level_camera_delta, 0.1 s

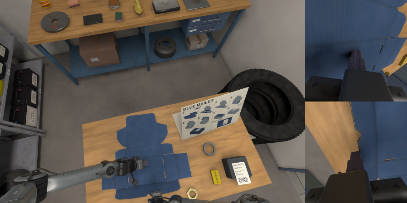R 24 929 -211, 1 100 -1, -12 1 99, 0. L -41 980 -37, 57 82 8, 81 -58 9, 0. Base. Camera 997, 0 93 36, 100 0 0

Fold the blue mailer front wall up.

R496490521501501501500 L500504493499501501501
